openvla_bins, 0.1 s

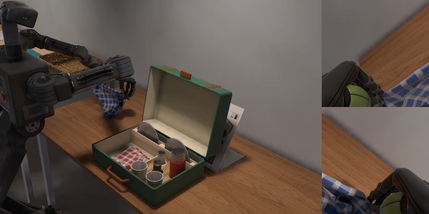R -184 -69 2046, -2 89 46, 72 -31 62, 0, tips 15 36 125, 23 50 126, 4 51 125, -12 47 122, -28 49 110. L -346 -142 2196, -2 88 47, -72 31 -61, 0, tips 16 -38 125, 22 -50 126, 4 -50 126, -13 -46 122, -28 -49 109. Base. Camera 1021, 1 -89 -46

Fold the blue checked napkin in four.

134 116 122 128 128 128 0 128 128 128 128 128 128 128 128 128 128 128 128 128 128 128 135 115 121 128 128 128 0 128 128 128 128 128 128 128 128 128 128 128 128 128 128 128 128 128 128
